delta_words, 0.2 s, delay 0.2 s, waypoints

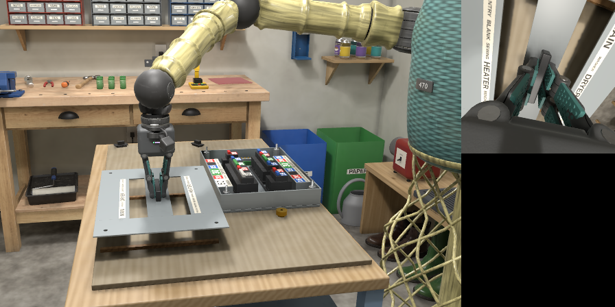R -162 431 1070, 0 100 1, -98 0 -19, 12. Base. Camera 528, 1 31 95, 100 -2 0

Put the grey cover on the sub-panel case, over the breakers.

R up 15 away 1 tipnear 1 ccw 1 close 12 B500500500
